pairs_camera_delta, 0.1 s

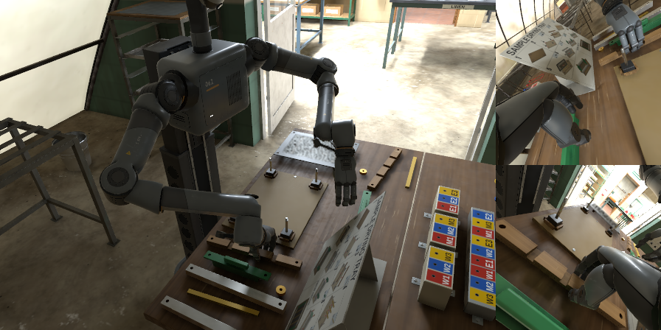R 38 274 1139, 7 82 57, 37 -55 75, 22, tips 17 27 123, 25 65 125, 6 65 124, -14 65 121. L 307 106 1214, 7 82 56, 4 -57 82, 44, tips 17 -17 124, 26 -77 125, 6 -77 125, -15 -77 121. Base. Camera 893, -6 -82 -57

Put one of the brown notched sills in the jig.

R: position x=-1 y=-16 z=-11 rotation rx=-0.1 ry=+0.0 rz=+0.0 grip=-15 thumb thumb_x=+3 thumb_y=+31 thumb_z=-12 index index_x=-2 index_y=-20 index_z=-7 middle middle_x=+0 middle_y=-8 middle_z=-3 ring ring_x=+0 ring_y=-4 ring_z=-1 | L: position x=+34 y=-23 z=+31 rotation rx=-0.5 ry=-6.0 rz=-4.1 grip=-1 thumb thumb_x=+0 thumb_y=+0 thumb_z=+0 index index_x=+0 index_y=+0 index_z=+0 middle middle_x=+0 middle_y=-1 middle_z=+0 ring ring_x=+0 ring_y=+1 ring_z=+0 | base forward=+0 left=+0 turn_left=+0.0
